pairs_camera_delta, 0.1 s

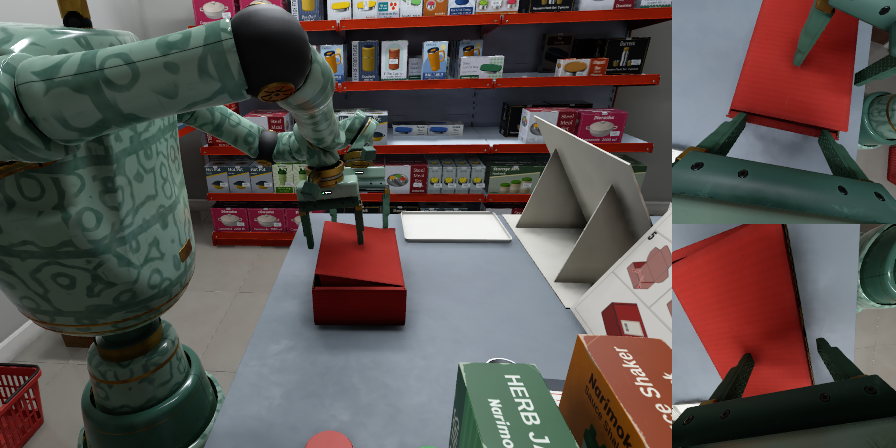R -1 30 796, 13 91 40, -99 10 11, 87. L 52 -2 889, 0 99 -11, -100 1 5, 100. Base. Camera 1301, -3 -91 -41

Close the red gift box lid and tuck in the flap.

R: position x=-8 y=+8 z=+5 rotation rx=+0.2 ry=-1.3 rz=+2.9 grip=+3 | L: position x=+0 y=+8 z=+2 rotation rx=+0.6 ry=-0.1 rz=-0.3 grip=+1 | base forward=+0 left=+0 turn_left=+0.0
